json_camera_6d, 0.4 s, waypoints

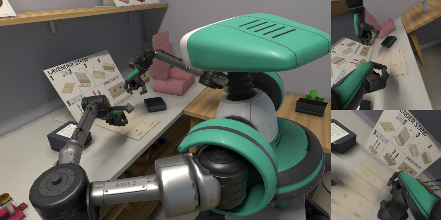R -135 -71 1003, 17 90 39, -86 -6 51, 28, tips 16 17 107, 16 78 108, 6 43 74, -10 41 66, -21 39 60. L -186 82 856, 4 83 56, -12 56 -82, 0, tips 32 -78 94, 28 -106 124, 6 -40 64, -10 -37 59, -22 -37 55. Base. Camera 556, -2 -87 -49
{"right": {"position": [-0.135, -0.071, 1.003], "rotation": [-0.489, 0.424, -0.762, -0.856, -0.063, 0.514], "gripper": 0.028, "thumb": [0.016, 0.017, 0.107], "index": [0.016, 0.078, 0.108], "middle": [0.006, 0.043, 0.074], "ring": [-0.010, 0.041, 0.066], "little": [-0.021, 0.039, 0.060]}, "left": {"position": [-0.186, 0.082, 0.856], "rotation": [0.993, 0.036, -0.115, -0.115, 0.564, -0.818], "gripper": 0.000, "thumb": [0.032, -0.078, 0.094], "index": [0.028, -0.106, 0.124], "middle": [0.006, -0.040, 0.064], "ring": [-0.010, -0.037, 0.059], "little": [-0.022, -0.037, 0.055]}, "base": [0.000, 0.000, 0.000]}

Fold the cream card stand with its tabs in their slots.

{"right": {"position": [-0.216, -0.018, 1.004], "rotation": [-0.492, 0.424, -0.760, -0.848, -0.035, 0.529], "gripper": 0.028, "thumb": [0.016, 0.017, 0.107], "index": [0.016, 0.078, 0.108], "middle": [0.006, 0.043, 0.074], "ring": [-0.010, 0.041, 0.066], "little": [-0.021, 0.039, 0.060]}, "left": {"position": [-0.190, 0.106, 0.871], "rotation": [0.965, 0.107, -0.240, -0.258, 0.559, -0.788], "gripper": 0.000, "thumb": [0.032, -0.078, 0.094], "index": [0.029, -0.110, 0.122], "middle": [0.006, -0.040, 0.064], "ring": [-0.010, -0.037, 0.059], "little": [-0.022, -0.037, 0.056]}, "base": [0.000, 0.000, 0.000]}
